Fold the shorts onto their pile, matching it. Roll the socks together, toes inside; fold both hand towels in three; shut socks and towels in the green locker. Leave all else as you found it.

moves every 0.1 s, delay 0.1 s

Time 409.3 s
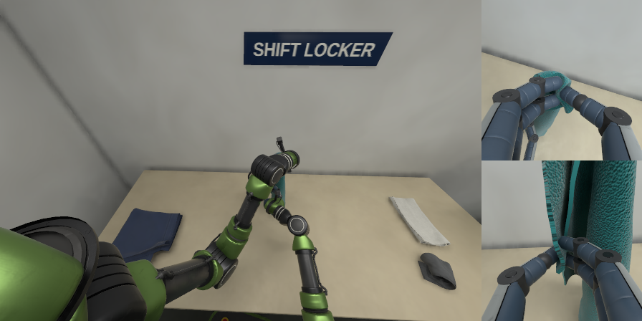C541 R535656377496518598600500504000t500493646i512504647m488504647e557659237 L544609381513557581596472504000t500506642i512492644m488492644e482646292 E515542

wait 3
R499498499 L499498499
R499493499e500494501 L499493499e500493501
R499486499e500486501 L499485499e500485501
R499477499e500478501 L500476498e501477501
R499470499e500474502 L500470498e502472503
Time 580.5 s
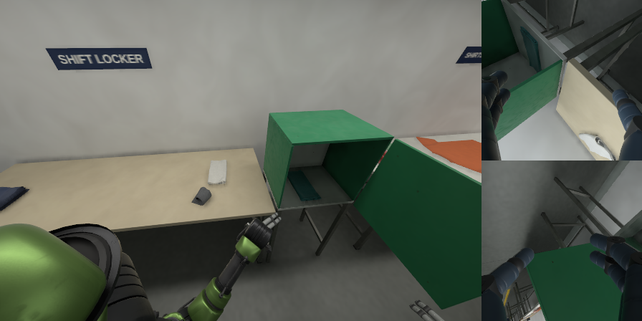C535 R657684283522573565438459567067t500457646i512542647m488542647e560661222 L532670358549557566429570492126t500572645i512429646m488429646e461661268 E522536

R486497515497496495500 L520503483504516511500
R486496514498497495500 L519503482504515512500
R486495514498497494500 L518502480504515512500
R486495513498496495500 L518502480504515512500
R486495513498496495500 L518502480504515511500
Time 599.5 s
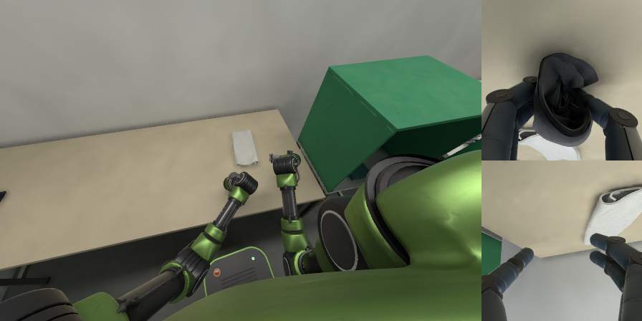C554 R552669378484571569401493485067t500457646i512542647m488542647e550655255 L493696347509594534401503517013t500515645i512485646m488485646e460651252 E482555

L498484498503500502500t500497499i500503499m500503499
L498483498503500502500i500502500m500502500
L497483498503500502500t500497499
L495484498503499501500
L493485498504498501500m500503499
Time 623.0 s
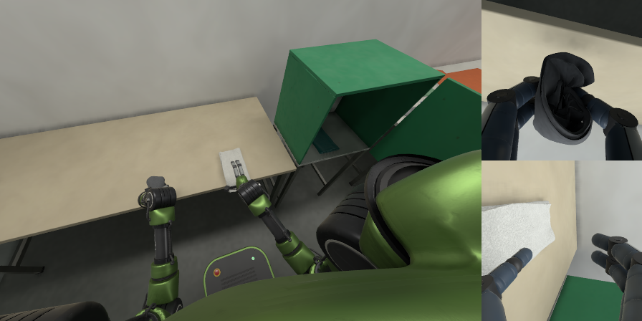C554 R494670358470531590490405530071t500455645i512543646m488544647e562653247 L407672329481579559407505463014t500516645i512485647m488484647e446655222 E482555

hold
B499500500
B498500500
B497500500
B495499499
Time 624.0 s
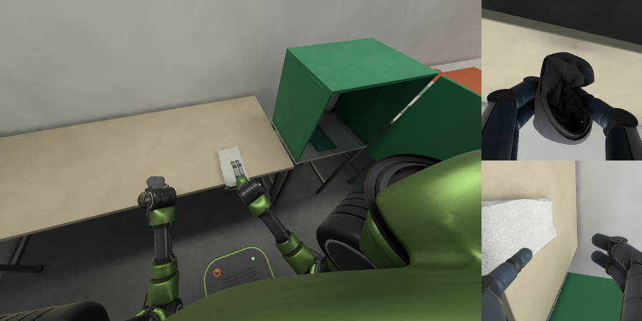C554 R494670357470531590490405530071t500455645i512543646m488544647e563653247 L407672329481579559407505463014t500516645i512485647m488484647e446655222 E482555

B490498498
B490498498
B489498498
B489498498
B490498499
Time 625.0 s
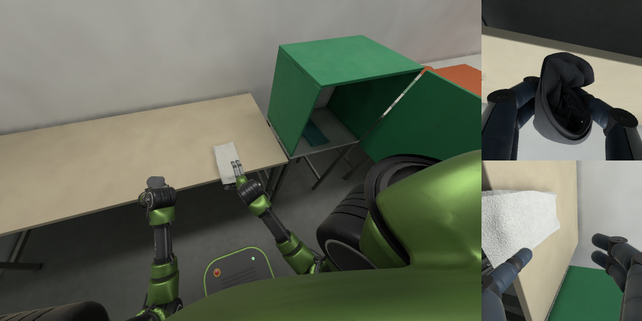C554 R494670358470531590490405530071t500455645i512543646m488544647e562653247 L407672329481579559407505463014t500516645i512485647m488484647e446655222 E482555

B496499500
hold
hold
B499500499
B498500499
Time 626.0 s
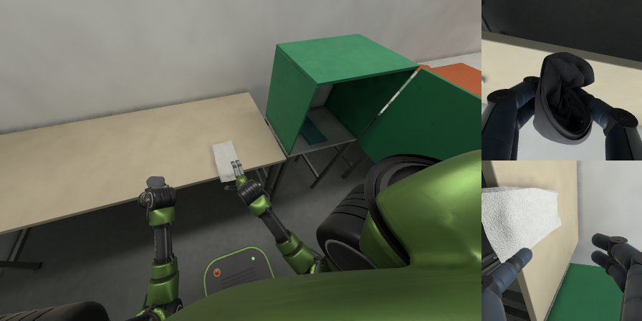C554 R494670357470531590490405530071t500455645i512543646m488544647e563653247 L407672329481579559407505463014t500516645i512485647m488484647e446655222 E482555

B491498498
B490498498
B489498499
B489497498
B489497498
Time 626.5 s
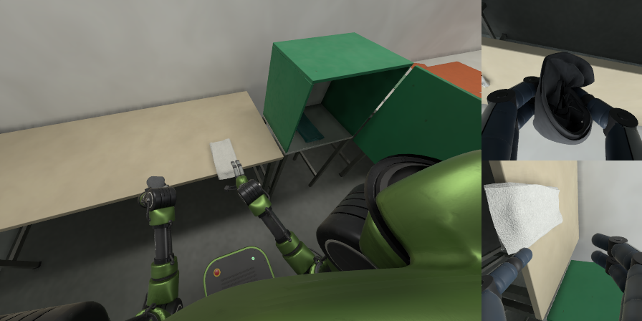C554 R494670358470531590490405530071t500455645i512543646m488544647e563653247 L407672329481579559407505463014t500516645i512485647m488484647e446655222 E482555

B490498498
B490498499
B491498498
B491498498
B493499499
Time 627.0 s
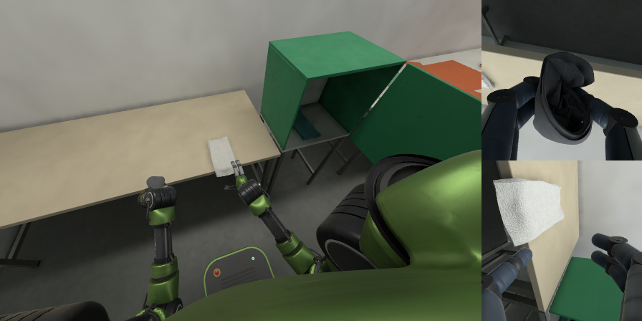C554 R494670358470531590490405530071t500455645i512543646m488544647e563653247 L407672329481579559407505463014t500516645i512485647m488484647e446655222 E482555

B494499499
B495499499
B496499499
hold
B498500500
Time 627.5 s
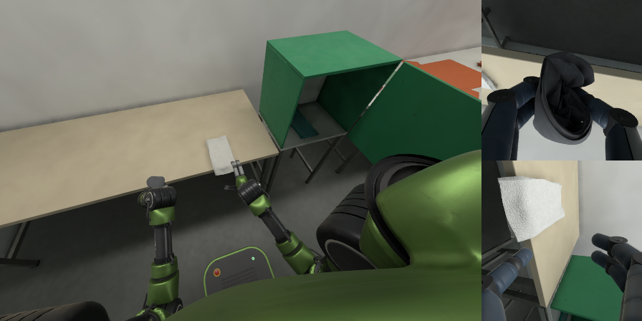C554 R494670358470531590490405530071t500455645i512543646m488544647e563653247 L407672329481579559407505463014t500516645i512485647m488484647e446655222 E482555

B495499499
B492498499
hold
hold
hold
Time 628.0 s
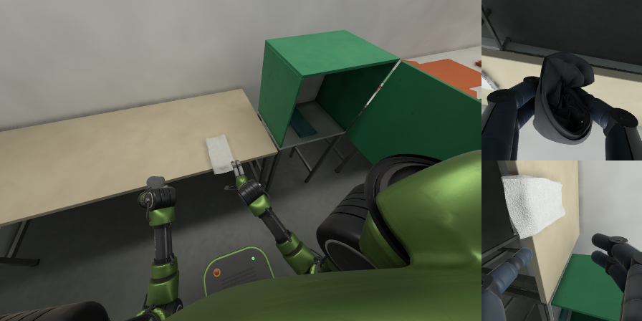C554 R494669358470531590490405529071t500455645i512543646m488544647e562653248 L407671329481579559407505463014t500516645i512485647m488484647e445655223 E482555

L499501502500500499500
hold
hold
hold
hold
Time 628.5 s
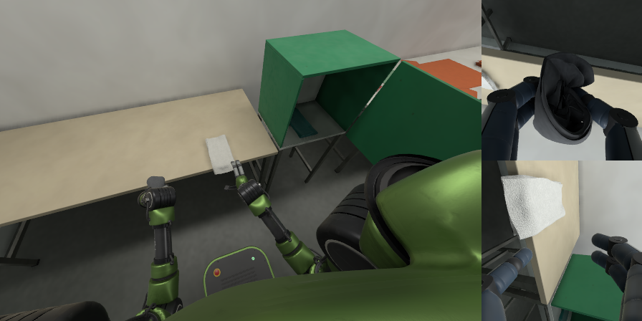C554 R494670357470531590490405530071t500455645i512543646m488544647e563653247 L407672329482579559407506463014t500516645i512485647m488484647e446655222 E482555

hold
E503493
E509477
E516460
E517457
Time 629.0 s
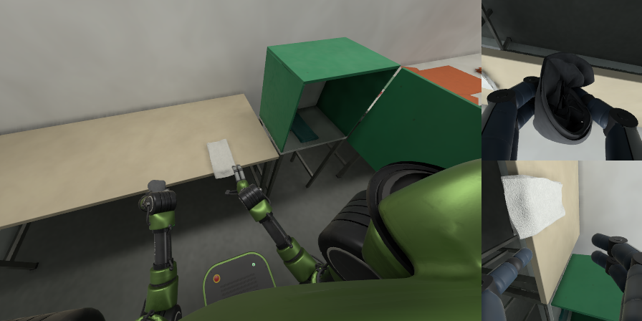C550 R497671357472531591491405530071t500455645i512543646m488544647e563654244 L410673330484579559406506466014t500516645i512485647m488484647e446656222 E484551

hold
hold
hold
hold
hold
hold
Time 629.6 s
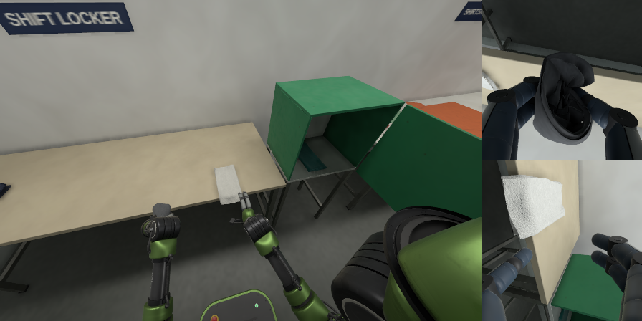C544 R503673355476531592492405530071t500455645i512543646m488544647e563656240 L414675333486579560405506470014t500516645i512485647m488484647e445658223 E486545

hold
R497510499501500500500
R494521500
R491530500502500501500
R491533500502500501500
R491533500503500501500
R491533500
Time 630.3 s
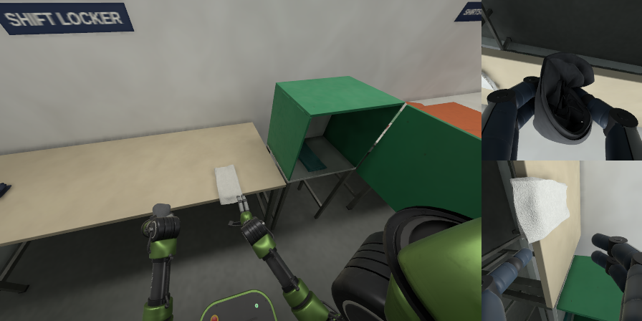C544 R500682355476529593493404528071t500455645i512543646m488544647e564656240 L414675333486579560405506470014t500516645i512485647m488484647e445658223 E486545

R490533501503500500500
R490534502t500499500i500501500m500501500
R489536505503500501500
R488537508503499501500
R488538511504499501500i500501500m500501500
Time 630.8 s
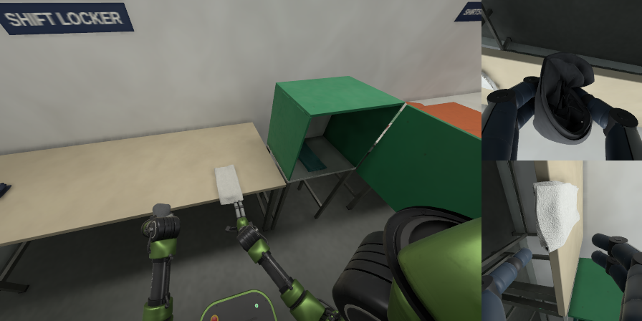C544 R496697357476525594494403524072t500455645i512544646m488544647e563657244 L414675333486579560405506470014t500516645i512485647m488484647e445658223 E486545

R488537512504499501500
R492526509503500501500
hold
hold
R500500499
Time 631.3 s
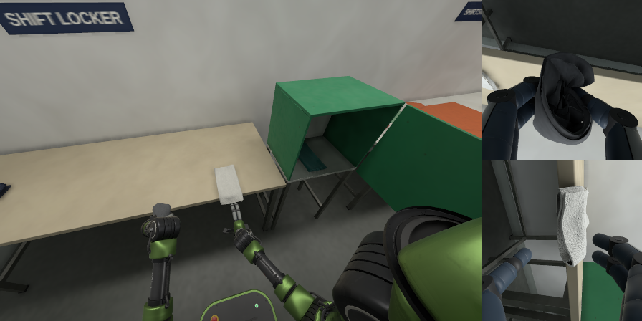C544 R492708361476521595495402520073t500454645i512544646m488545647e559657248 L414675333486579560405506470014t500516645i512485647m488484647e445658223 E486545

hold
hold
R498499507
R496499515
R494498522
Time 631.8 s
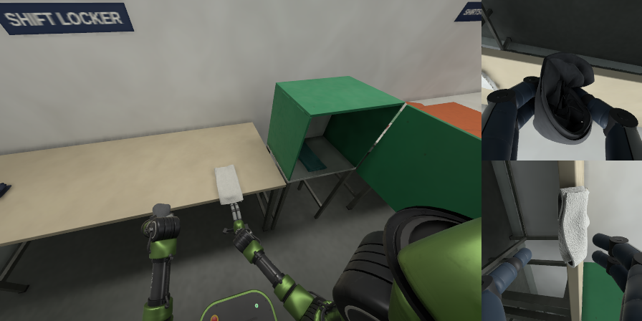C544 R491708362476521595495402520073t500454645i512545646m488545647e558658250 L414675333486579560405506470014t500516645i512485647m488484647e445658223 E486545

R493498524
R493498524
R493498524
R494498523
R494499522
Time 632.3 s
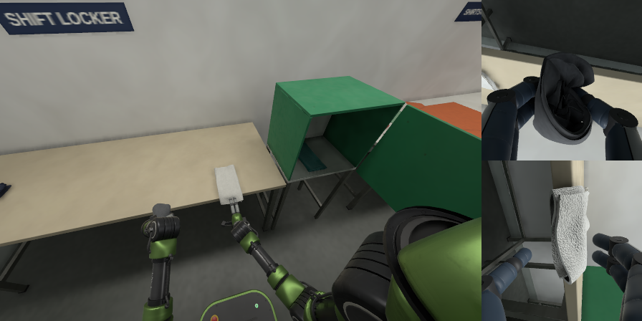C544 R489708372476521595495402520073t500454645i512545646m488545647e552658257 L414675333486579560405506470014t500516645i512485647m488484647e445658223 E486545

R496498515
R498499508
hold
hold
hold
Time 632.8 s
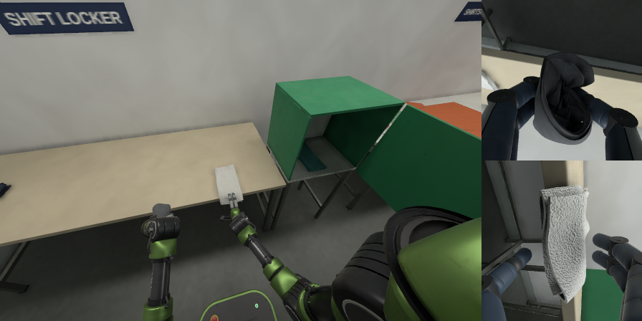C544 R487708377476521595495402520073t500454645i512545646m488545647e549658260 L414675332486579560405506470014t500516645i512485647m488484647e445658223 E486545

Rt500502500i500498500m500498500
R500498499t500507500i500495500m500495500
Rt500501500i500499500m500499500
R501497498t500506500i500495500m500495500
Rt500503500m500497500
R501497498i500498500
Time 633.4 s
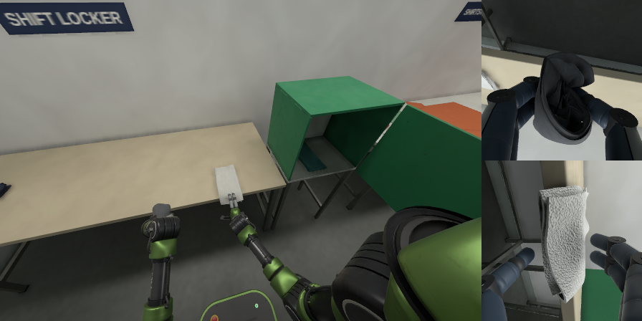C544 R487707377476521595495402520064t500460646i512540646m488541647e550658260 L414675332486579560405506470014t500516645i512485647m488484647e445658223 E486545

Rt500508499i500494500m500493500
Rt500505500i500495500m500495500
R500498499t500505500i500495500m500495500
R500497499t500504500i500495500m500495500
Rt500504500i500495500m500495500
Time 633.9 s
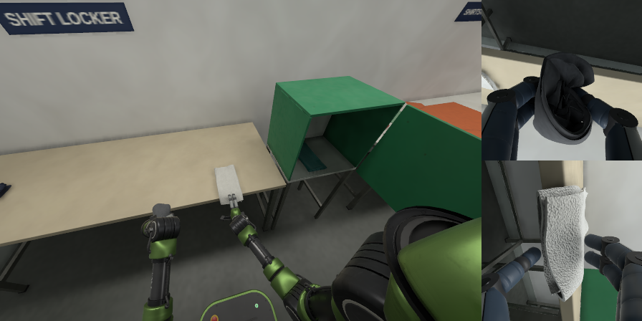C544 R487706377476521595495402520050t500467645i512534646m488534647e550658259 L414675332486579560405506470014t500516645i512485647m488484647e445658223 E486545

R501497499t500505500i500495500m500495500
R501498498t500504500i500495500m500495500
R501498498t500505500i500495500m500495500
Rt500504500i500495500m500495500
R500498499t500501500i500499500m500499500
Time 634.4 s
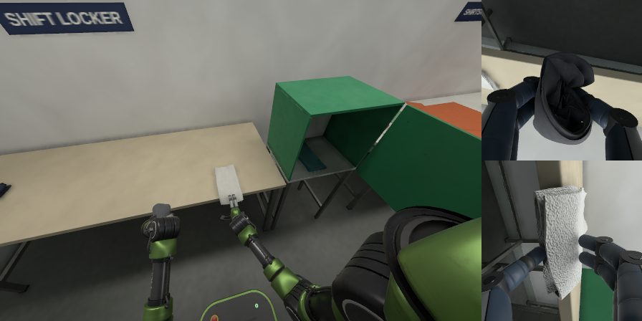C544 R487706376476521595495402520036t500474645i512527646m488527647e550658259 L414675332486579560405506470014t500516645i512485647m488484647e445658223 E486545

Rt500504499i500497499m500496499
Rt500510497i500492498m500492498
Rt500515495i500488497m500488497
Rt500513496m500490497
Rt500509497i500492498m500492498
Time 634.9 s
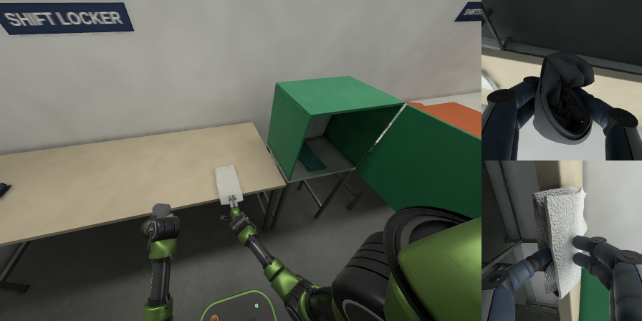C544 R487705376476521595495402520013t500486642i512517644m488517644e550658259 L414675332486579560405506470014t500516645i512485647m488484647e445658223 E486545

R501499499t500506499i500494499m500494499
Ri500494499m500494499
Rt500505499i500494499
Rt500506499i500493499m500494499
Rt500506498
Rt500507498i500493498m500493498
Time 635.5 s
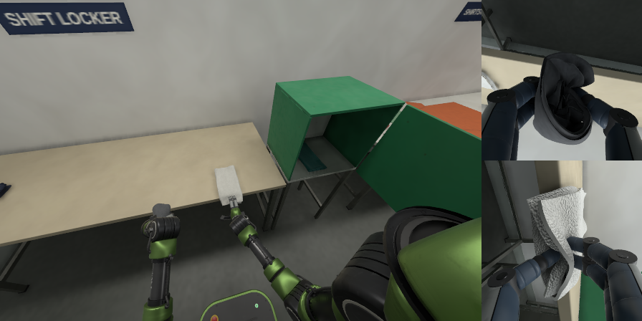C544 R487705376476521595495402520004t500491642i512513645m488511645e550658259 L414675333486579560405506470014t500516645i512485647m488484647e445658223 E486545

Rt500508497i500492497
hold
Rm500493498
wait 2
R501499497t500508497i500491497m500492497
R502499494
R502499491
R502499490
R502499490t500509496
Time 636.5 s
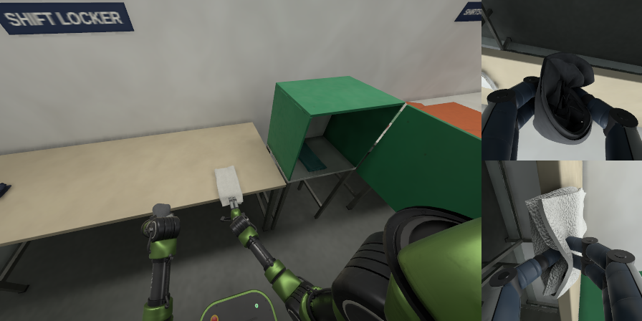C544 R488705374475521595495402520004t500491643i512512645m488511645e551658257 L414675332486579560405506470014t500516645i512485647m488484647e445658223 E486545

R503500490501500501500
hold
R501500496t500508497i500493498m500493498
R500500498500500500500t500506498i500494498m500495498
R500501499t500505498i500495498m500495498
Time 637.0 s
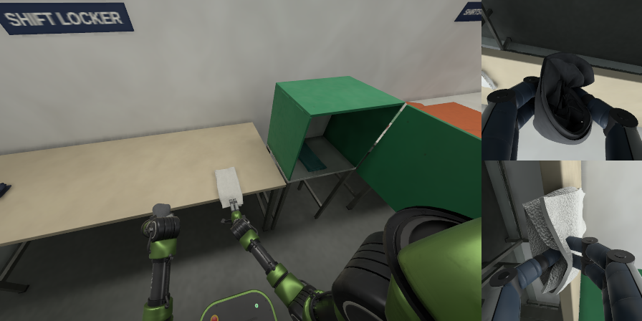C544 R488705372475520595495402520004t500491643i512512645m488511645e553658255 L414675333486579560405506470014t500516645i512485647m488484647e445658223 E486545

Rt500502499i500497499m500498499
Rt500496501i500501500m500502500
Rt500493502i500504501m500505501
R500500499t500491502i500506501m500507501
Rt500491502i500506501m500506501
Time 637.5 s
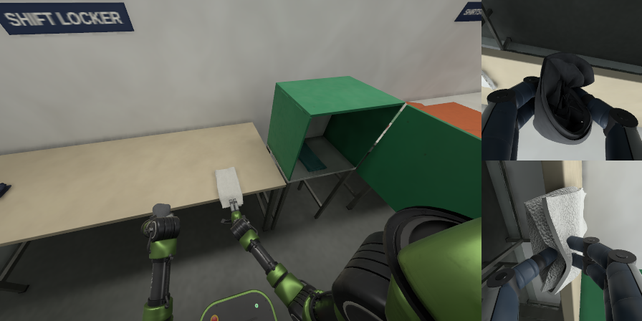C544 R488706372475520595495402520015t500484645i512516646m488515646e553658256 L414675333486579560405506470014t500516645i512485647m488484647e445658223 E486545

Rt500495501i500504501
Rt500499500
Rt500498500i500503500m500504500
R501500499m500503500
hold
R501501499
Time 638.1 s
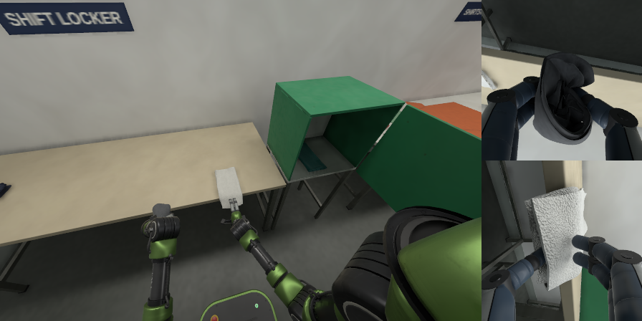C544 R488706372475520595495402520027t500478646i512521647m488521647e553658256 L414675333486579560405506470014t500516645i512485647m488484647e445658223 E486545

Rt500497500i500503500m500503500
Ri500503500
R500500500
hold
Rt500497500i500503500m500504500
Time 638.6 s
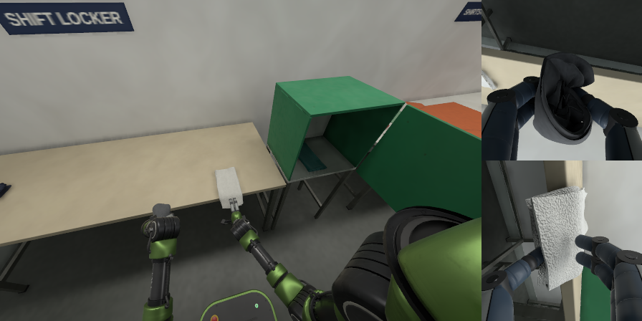C544 R488707372475520595495402520033t500474646i512524647m488524647e552658256 L414675333486579560405506470014t500516645i512485647m488484647e445658223 E486545

Rt500497500i500503500
R500500499
Rm500501500
Rt500497500i500504500m500503500
R500500499i500503500
hold
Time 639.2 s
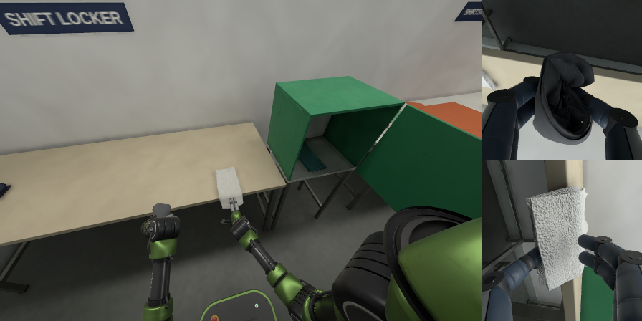C544 R488707372475520595495402520041t500470646i512529647m488529647e552658256 L414675333486579560405506470014t500516645i512485647m488484647e445658223 E486545

hold
R501500499t500497500i500503500m500503500
hold
R501501500t500497500i500503500m500503500
R500502500t500496500i500504500m500504500
R500502500
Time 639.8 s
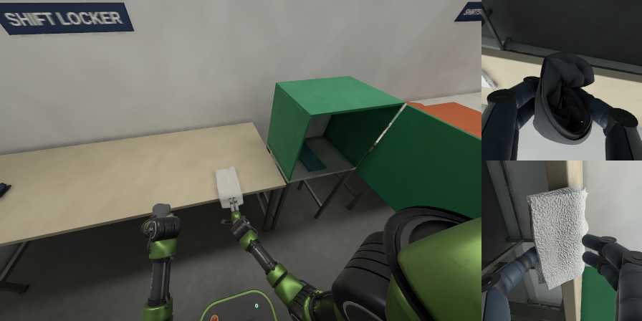C544 R489707372475520595495402520050t500466646i512533647m488533647e552658256 L414675333486579560405506470014t500516645i512485647m488484647e445658223 E486545

R500502500t500495500i500505500m500505500
hold
R500501500t500495500i500505500m500505500
R500501500
R500502500t500495500i500505500m500505500
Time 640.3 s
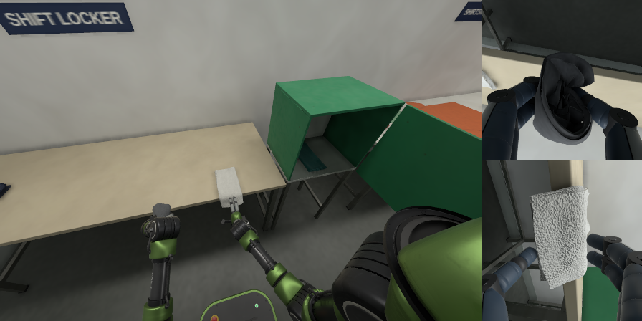C544 R488708372475520595495402520062t500460646i512539647m488539647e552658256 L414675333486579560405506470014t500516645i512485647m488484647e445658223 E486545

hold
R501502499t500495500i500505500m500505500
R501501500i500504500
R500501503
R499500507
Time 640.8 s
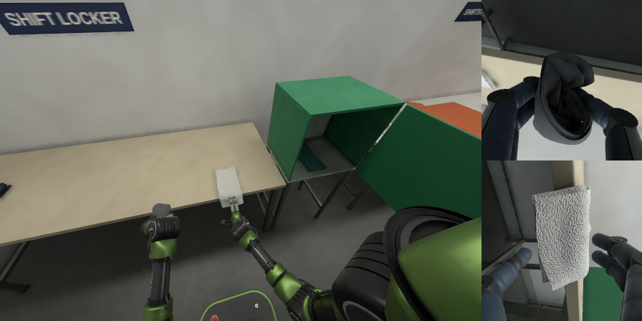C544 R488709372475520595495402520074t500454646i512545647m488545647e552658257 L414675333486579560405506470014t500516645i512485647m488484647e445658223 E486545

R498499509
R497498510
R497498510
R498498510
R499499507
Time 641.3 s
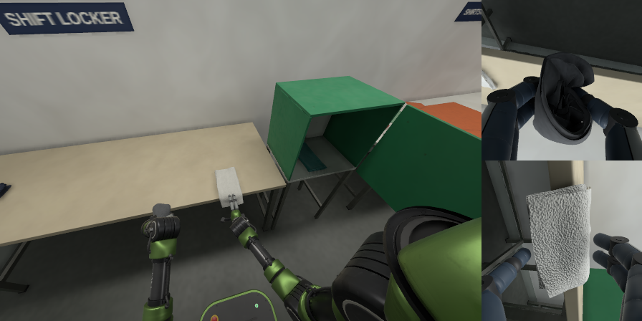C544 R487709376475520595495402520075t500453646i512546647m488545647e549658260 L414675332486579560405506470014t500516645i512485647m488484647e445658223 E486545

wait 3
R500499499
hold
R499499501
R499499505
R498499509
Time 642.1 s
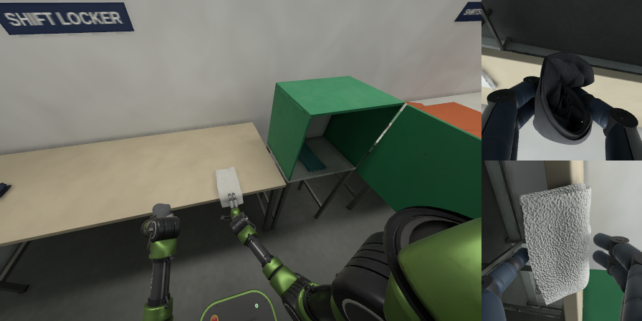C544 R487709378475520595495402520075t500453646i512546647m488545647e548658261 L414675332486579560405506470014t500516645i512485647m488484647e445658223 E486545

R497499512
R497499512
R497499512
R498497510
R499494506
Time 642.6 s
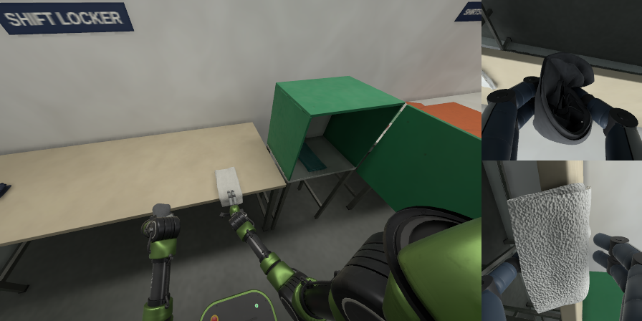C544 R486709383475520595495402520075t500453646i512546647m488545647e546658265 L414675332486579560405506470014t500516645i512485647m488484647e445658223 E486545

R499490503
R500488501
R500488498
R502492494
R502495490
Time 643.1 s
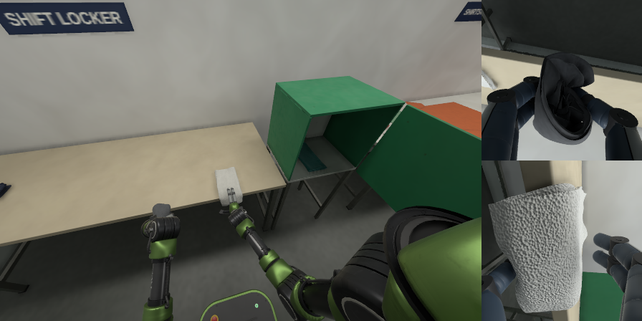C544 R485705384475521595495402520075t500453646i512546647m488545647e546658265 L414675332486579560405506470014t500516645i512485647m488484647e445658223 E486545

R503497489
R503498488
R503498488
R503498490
hold
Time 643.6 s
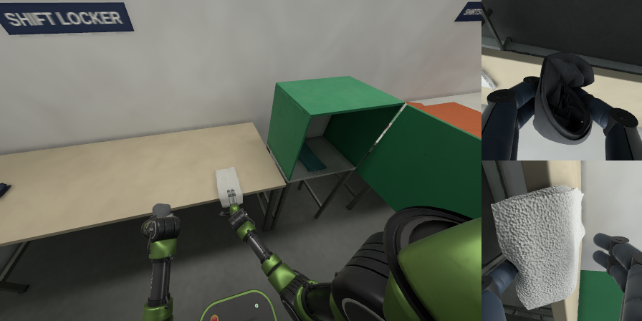C544 R486704380475521595495402520076t500453646i512546647m488545647e548658261 L414675332486579560405506470014t500516645i512485647m488484647e445658223 E486545

R501499497
hold
Rt500501500i500499500m500499500
Rt500507500i500495500m500495500
R501500498t500502500i500498500m500498500
Rt500508499i500493499m500493499
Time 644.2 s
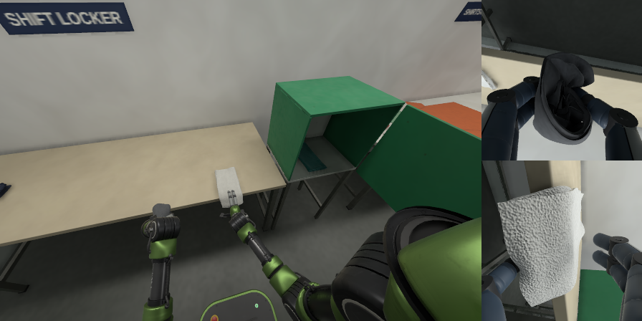C544 R487704379475520595495402520070t500456646i512543647m488543647e549658261 L414675332486579560405506470014t500516645i512485647m488484647e445658223 E486545

Rt500502500i500499500m500499500
Rt500507499i500495500m500495500
Rt500502500i500499500m500499500
R500500498t500505500i500495500m500495500
Rt500501500i500499500m500499500
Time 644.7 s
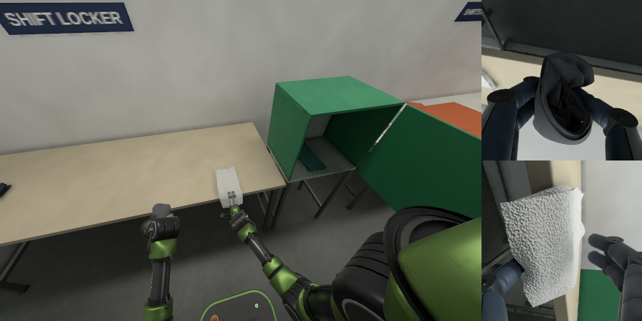C544 R487704379475520595495402520060t500462645i512539646m488539646e549658260 L414675332486579560405506470014t500516645i512485647m488484647e445658223 E486545

Rt500506500i500495500m500495500
R501500498t500499500i500498500m500499500
Rt500501500i500496500m500497500
Rt500503500m500498500
Rt500501500
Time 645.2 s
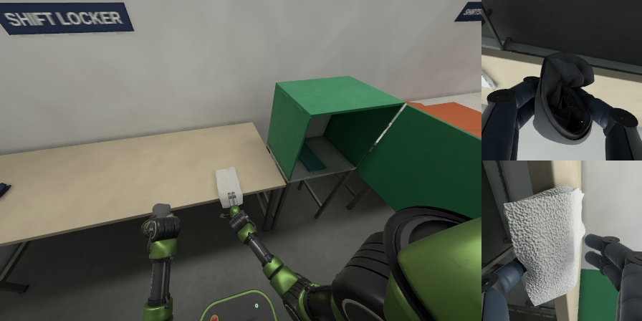C544 R487704378475520595495402520053t500465645i512534647m488535647e549658260 L414675332486579560405506470014t500516645i512485647m488484647e445658223 E486545

R500499498t500504500i500497500m500497500
R500500498t500502500m500497500
Rt500505499i500497499m500497499
Rt500510498i500492499m500492499
Rt500499500i500499500m500499500
R501499499t500500501i500500501m500500501
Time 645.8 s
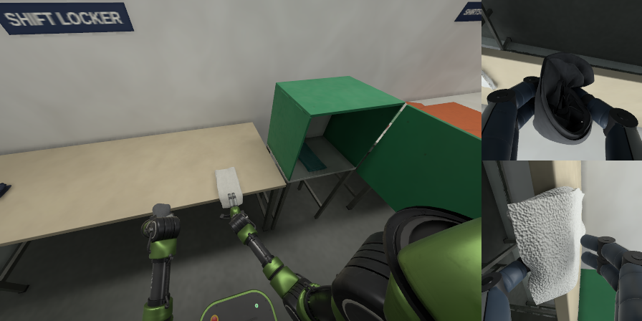C544 R487705378475520595495402520037t500473644i512528646m488528646e549658260 L414675332486579560405506470014t500516645i512485647m488484647e445658223 E486545

R501499498t500498501i500501501m500500501
hold
R501500498t500506499i500495499m500495499
Rt500502500i500498500m500498500
Rt500507498i500494498m500494498
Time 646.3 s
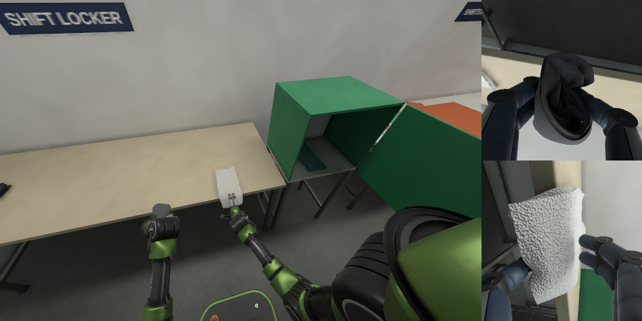C544 R487705377475520595495402520036t500474645i512527646m488527646e550658260 L414675332486579560405506470014t500516645i512485647m488484647e445658223 E486545

Rt500499500i500500501m500500501
R500500498t500504499i500497499m500497499
Rt500500502i500499501m500499501
Rt500503500i500497500m500497500
Rt500499501i500499501m500499501
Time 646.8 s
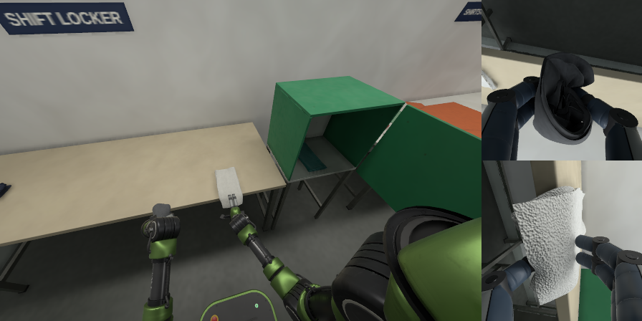C544 R487705377475520595495402520029t500477645i512523646m488523646e550658260 L414675332486579560405506470014t500516645i512485647m488484647e445658223 E486545

Rt500504499i500497499m500497499
Rt500509497i500493498m500493498
Rt500515495i500489497m500489497
Ri500490497m500490497
Rt500509497i500492498m500492498
R501500498t500507498i500492498m500492498
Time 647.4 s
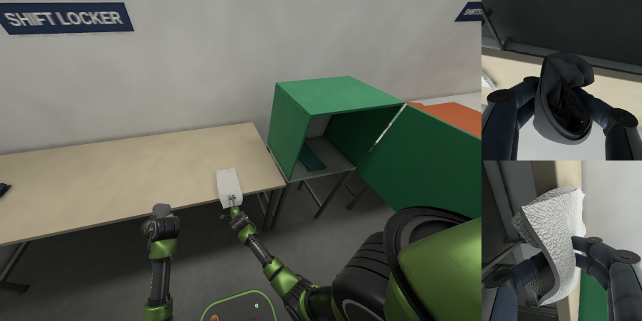C544 R487705377475520595495402520011t500488642i512516645m488515645e550658260 L414675332486579560405506470014t500516645i512485647m488484647e445658223 E486545

Rt500507498
Rt500508498i500492498m500492498
hold
Ri500491497m500491497
Rt500509497
hold
hold
Rt500509496
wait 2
R500485500499500499500
R500471502498500499500
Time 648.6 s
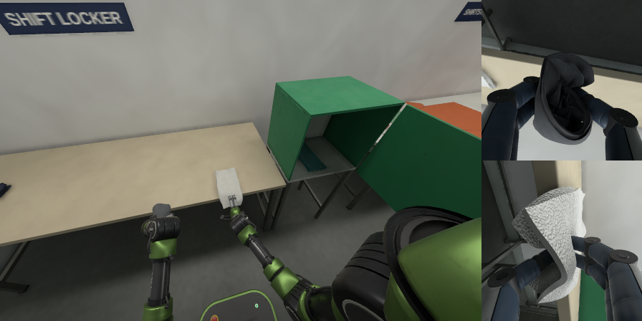C544 R487705377475520595495402520009t500489643i512515645m488515645e550658259 L414675333486579560405506470014t500516645i512485647m488484647e445658223 E486545

R500458504497500499500
R500456505497500499500
R499456507
R498457508499500500500i500491497
R498458509
